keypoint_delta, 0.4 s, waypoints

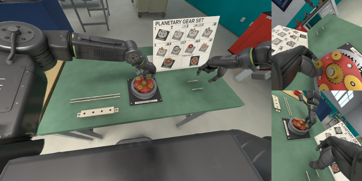R 302 299 266, 0 100 1, -67 -1 74, 25, tips 12 13 105, 12 66 106, 5 36 62, -9 33 55, -18 33 50. L 73 400 350, -1 100 0, -94 -1 -35, 15, tips 14 -20 104, 13 -58 105, 5 -38 53, -8 -34 48, -18 -34 44. Base. Head -7 57. Camera 481, 0 84 54, 100 0 0

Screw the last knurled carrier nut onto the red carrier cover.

R501500500502500496496500503t500500500i500500500m500501500r500500500l500500500 L498499499523501475484500526t498500500i500500500m500501502r500500502l501500501 B500500500
